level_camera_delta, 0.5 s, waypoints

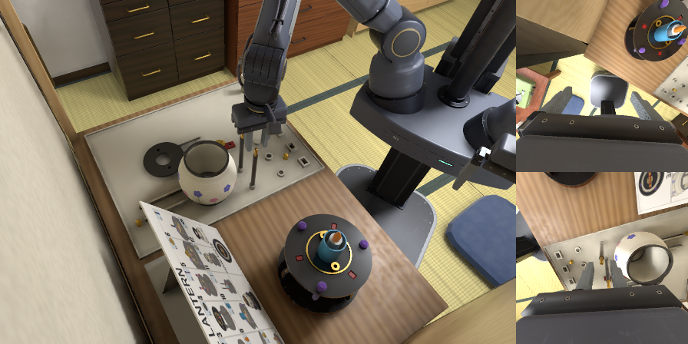R 40 665 557, 0 100 0, -93 0 -37, 29. L 445 522 334, 0 100 0, -83 0 55, 110. Base. Camera 861, 5 81 58, 100 -7 0

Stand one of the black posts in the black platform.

R500564500 L500500500 B500500500
